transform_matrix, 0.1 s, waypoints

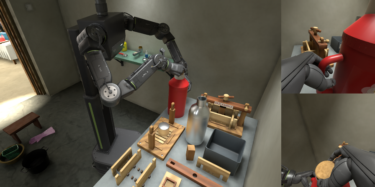R 510 -30 325, 10 74 -67, 99 -13 0, 29, tips 13 11 105, 12 70 105, 5 37 54, -8 34 49, -18 33 44. L 544 50 142, -29 -69 -67, -92 39 0, 12, tips 12 -27 105, 18 -52 105, 3 -51 105, -10 -52 102, -23 -53 92. Base. Camera 553 -933 769, -25 79 -56, 96 27 -5
right matrix: 0.084 0.992 0.097 0.510 0.662 -0.129 0.739 -0.030 0.745 0.002 -0.667 0.325; gripper: 0.029; thumb: 0.013 0.011 0.105; index: 0.012 0.070 0.105; middle: 0.005 0.037 0.054; ring: -0.008 0.034 0.049; little: -0.018 0.033 0.044
left matrix: -0.257 -0.922 -0.290 0.544 -0.617 0.387 -0.685 0.050 0.744 0.003 -0.668 0.142; gripper: 0.012; thumb: 0.012 -0.027 0.105; index: 0.018 -0.052 0.105; middle: 0.003 -0.051 0.105; ring: -0.010 -0.052 0.102; little: -0.023 -0.053 0.092
base: 0.000 0.000 0.000

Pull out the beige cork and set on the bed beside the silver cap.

right matrix: 0.093 0.990 0.105 0.510 0.666 -0.140 0.733 -0.030 0.741 0.002 -0.672 0.345; gripper: 0.015; thumb: 0.014 0.026 0.103; index: 0.014 0.055 0.104; middle: 0.005 0.038 0.053; ring: -0.008 0.035 0.048; little: -0.017 0.034 0.043
left matrix: -0.257 -0.922 -0.290 0.544 -0.617 0.387 -0.685 0.049 0.744 0.003 -0.668 0.142; gripper: 0.011; index: 0.018 -0.051 0.106; middle: 0.003 -0.052 0.105
base: 0.000 0.000 0.001
